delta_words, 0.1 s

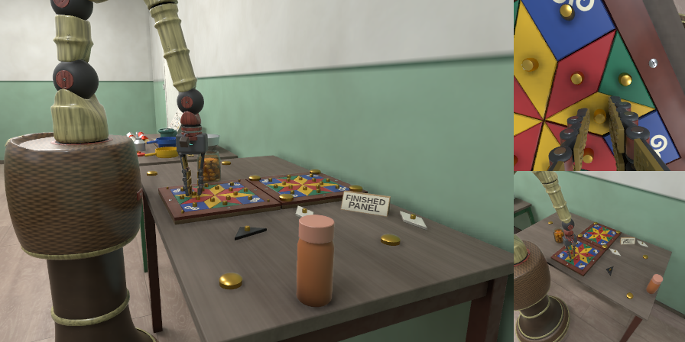R -204 328 1142, 0 100 0, -100 0 6, 22. Base. Camera 371, 0 23 97, 100 0 0

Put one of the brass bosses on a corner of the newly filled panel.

R up 10 away 1 B500500500
